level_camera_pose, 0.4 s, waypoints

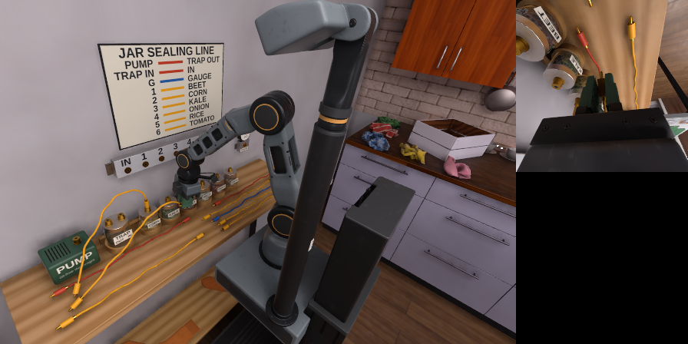R -206 615 737, -13 99 -3, 65 7 -75, 13. Base. Camera 757, 5 53 85, 99 -10 0
R449654434487599497565507425013 B500500500

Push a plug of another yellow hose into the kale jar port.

R441652443459587474560504420000
